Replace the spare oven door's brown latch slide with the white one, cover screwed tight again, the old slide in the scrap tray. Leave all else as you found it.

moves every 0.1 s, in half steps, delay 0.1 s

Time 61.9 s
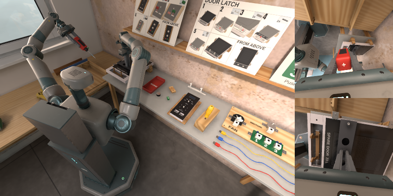C547 R457678525500600499564501576011e493610447 L363632533566571476534500594042e297621475

hold
hold
hold
R501498496500500500519
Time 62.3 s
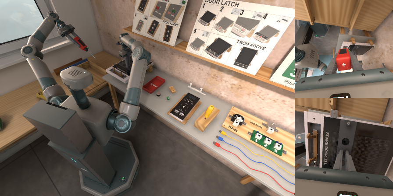C547 R458680525500600500565500576011e494610447 L363632533566571476535500594042e297621475

R501498496
hold
hold
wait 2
R500462494502500501500
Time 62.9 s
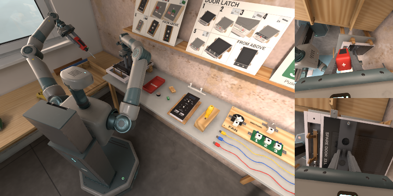C547 R458680525500600500565500576030e494610447 L363632533566571476535500594042e297621475

R498428485503500503496
R494418457509500511500
R488432426517500519494e573438419
R485450400522500527500e603434392
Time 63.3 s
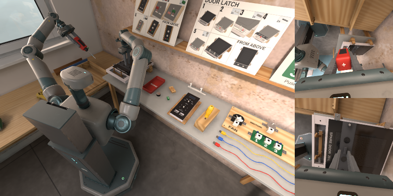C547 R457671522497600503564500576022e495606444 L363632533566571476535500594042e297621475

R482458387525500530496
R479466382526500532500
R477478383524500532500
R479506390523500529500
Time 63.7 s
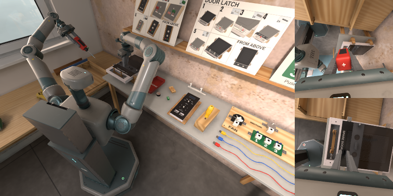C547 R454665505482597517565499576018e513596425 L363632533566571476535500594042e297621475

R480532403520500526500
R487534430514500518500e559508444
R492522460e531508471
Re511504491
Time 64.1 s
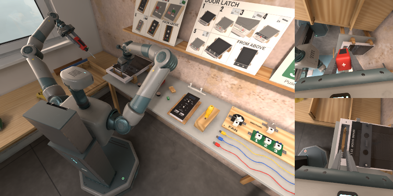C547 R451668491469591527565499576018e528595410 L363632533566571476535500594042e297621475

hold
R501500496
hold
hold
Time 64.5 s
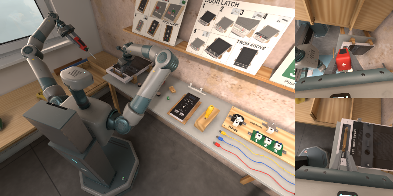C547 R451669490468591528565500576018e529595408 L363632533566571476535500594042e297621475

R501526498
R501552498499498502500
R502564499
R502558499e503514518
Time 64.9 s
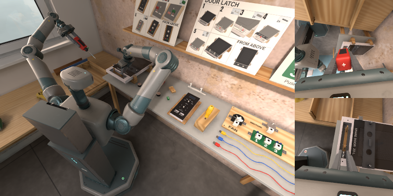C547 R451674490468591527565500576018e529596409 L363632533566571476535500594042e297621475

R501546496502500501500e498506514
R501536496
R501522496
hold
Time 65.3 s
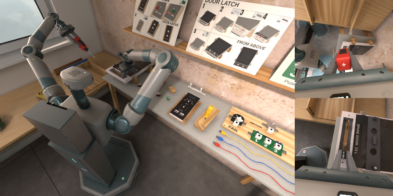C547 R451682490468591527565500576018e530598411 L363632533566571476535500594042e297621475

hold
hold
R501498496500500500482
hold
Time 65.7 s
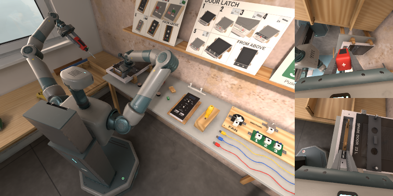C547 R451683490468590528565500576018e530598412 L363632533566571476535500594042e297621475

hold
R501498498
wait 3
R501476496
R502454499
R510438503
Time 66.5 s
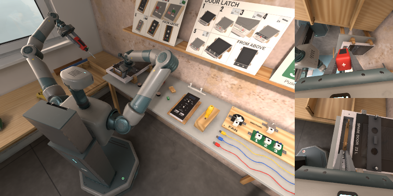C547 R451682490468591527565500576010e530598412 L363632533566571476535500594042e297621475

R520442512
R546462530
R570484547e526530511
R574512548
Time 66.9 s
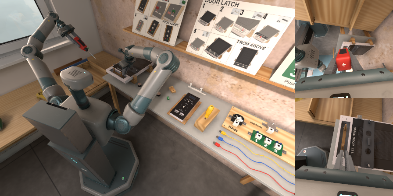C547 R454674492468591527565500576010e531598410 L363632533566571476535500594042e297621475

R560530538
R536536520
R516530509
R506520502
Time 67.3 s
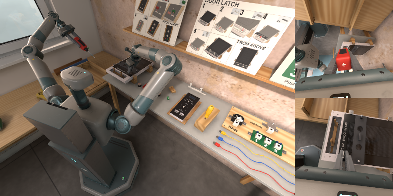C547 R464677499467590527564501576010e536603412 L363632533566571476535500594042e297621475

hold
hold
hold
hold
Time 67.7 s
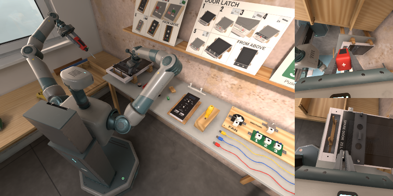C547 R465680500468591527565500576010e536604413 L363632533566571476535500594042e297621475

R501498496500500500517
hold
hold
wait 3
R497454497
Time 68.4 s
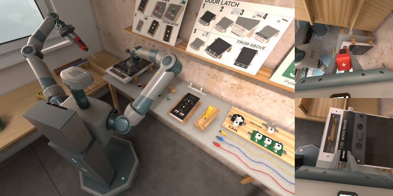C547 R465680499468591527565500576027e536604413 L363632533566571476535500594042e297621475

R489412495500500500504
R462392487e462458489
R431410479
R406460473
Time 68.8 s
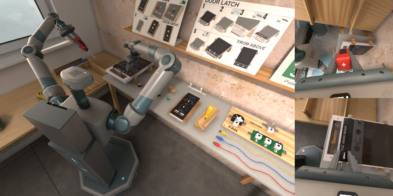C547 R461667499468591527565500576031e534601411 L363632533566571476535500594042e297621475

R400506472
R425522477
R459518484
hold
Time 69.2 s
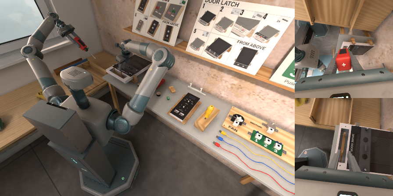C547 R447667495468591527565500576031e525595413 L363632533566571476535500594042e297621475

hold
R501498498
hold
hold
hold
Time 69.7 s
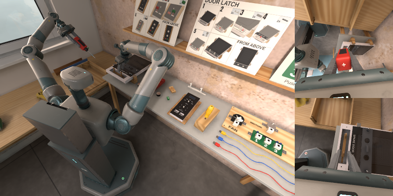C547 R446667494468591527565500576031e524594413 L363632533566571476535500594042e297621475

hold
R501498498
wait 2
R501520498
R499540496
R501554496
R501554496
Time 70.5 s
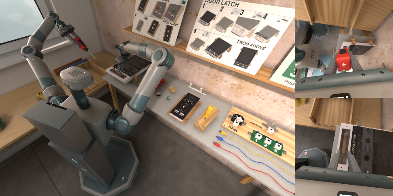C547 R445670495468591527565500576031e524595414 L363632533566571476535500594042e297621475

R501544498e496506513
R501532496e493502510
R501518496e494500507
Re498502506
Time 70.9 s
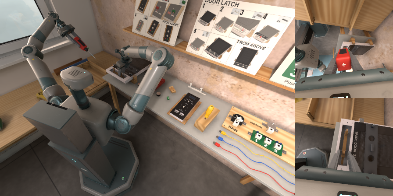C547 R445678495468591527565500576031e524596416 L363632533566571476535500594042e297621475

hold
hold
R501498498500500500470
hold
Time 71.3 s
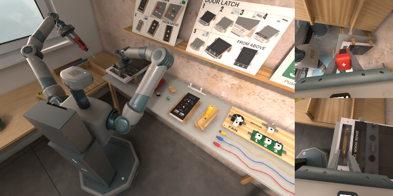C547 R445679495468591527565500576031e524596416 L363632533566571476535500594042e297621475

hold
hold
R501498496
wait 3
R501468496
